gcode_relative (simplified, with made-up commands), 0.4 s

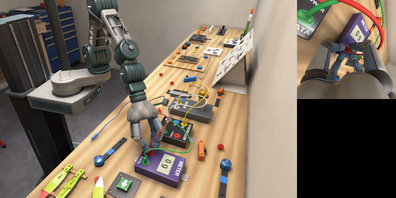R 558 -254 59, 38 -46 -81, -26 -89 38, 23, tips 0 -19 156, 23 0 158, 0 22 158, -18 0 156. Base. Camera 677 -719 570, -22 81 -55, 96 26 1

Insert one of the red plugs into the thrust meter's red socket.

G91 G1 X-0.1 Y0.4 Z4.2 A0.0 B0.0 C0.0 S31.7
M100 (thumb) 0.0 -2.7 0.6
M100 (ring) -3.8 0.0 0.8
